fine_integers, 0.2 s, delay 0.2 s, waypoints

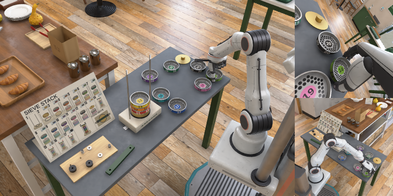R 428 -454 28, -16 -6 -99, 36 -93 0, 98, tips 21 7 177, 34 126 178, 9 127 178, -14 58 86, -30 57 78. Base. Camera 7 1006 1303, 38 -59 -72, -84 -54 0
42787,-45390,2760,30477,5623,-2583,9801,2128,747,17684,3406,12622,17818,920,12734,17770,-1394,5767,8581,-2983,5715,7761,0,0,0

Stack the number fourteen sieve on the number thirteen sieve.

42776,-45265,4018,30444,5703,-2589,8370,2213,2087,17728,3321,11925,17866,910,11992,17695,-1387,5902,8006,-3008,5840,7404,33,-9,-2
